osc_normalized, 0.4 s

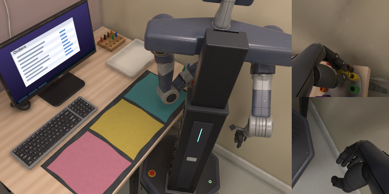R 61 -290 503, -30 1 -96, 96 0 -30, 30, tips 15 24 125, 21 69 125, 4 69 125, -12 70 122, -28 72 109. L 329 -49 813, 3 2 -100, -99 -17 -4, 3, tips 15 -38 125, 24 -54 125, 7 -57 125, -10 -43 56, -22 -42 51. Base. Camera -862 182 1843, 66 6 -74, 13 -99 4

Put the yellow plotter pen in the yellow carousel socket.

[0.000, 0.000, 0.000, 0.000, 0.000, 0.000, 0.39, 0.000, 0.000, 0.000, 0.000, 0.000, 0.000, 0.000, 0.000, 0.000, 0.000, 0.000, 0.000, 0.000, 0.000, 0.000, 0.005, 0.005, -0.067, 0.033, 0.031, -0.001, 1.00, 0.000, 0.000, 0.000, 0.000, 0.000, 0.000, 0.000, 0.000, 0.000, 0.000, 0.000, 0.000, 0.000, 0.000, 0.000, 0.000, 0.000, 0.000]
